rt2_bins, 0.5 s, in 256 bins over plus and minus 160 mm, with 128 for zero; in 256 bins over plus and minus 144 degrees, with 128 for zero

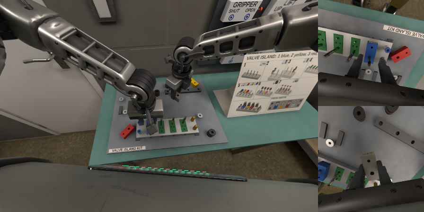R 429 -54 941, 0 0 -100, 75 -66 0, 29. L 287 59 933, 0 0 -100, -13 99 -1, 39. Base. Head 4 57. Camera 110 4 1330, 54 4 -84, 7 -100 0

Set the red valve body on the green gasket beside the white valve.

0 106 93 142 128 128 180 254 120 178 133 128 128 104 148 128 128 128 128 128
